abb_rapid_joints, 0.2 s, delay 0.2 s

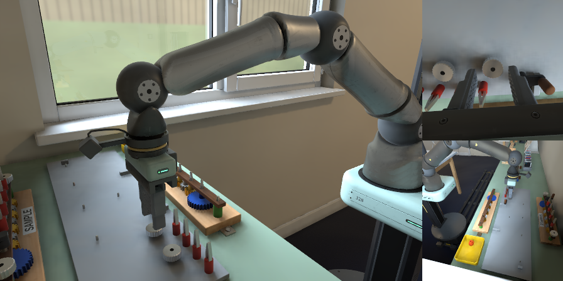R joints 9 51 2 56 -2 73 -7, 707 -89 851, 0 0 -100, 0 -100 0, 40. Torso joints 385. Camera 863 333 1143, -52 -79 -33, -84 55 0
MoveAbsJ [8.7,51.0,2.1,56.3,-1.5,72.9,-7.1], vmax, fine, tool0;
g_MoveTo 40.1;
Set_torso [385.4];

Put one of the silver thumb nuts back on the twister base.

MoveAbsJ [8.7,52.3,2.0,58.4,-1.6,69.5,-7.1], vmax, fine, tool0;
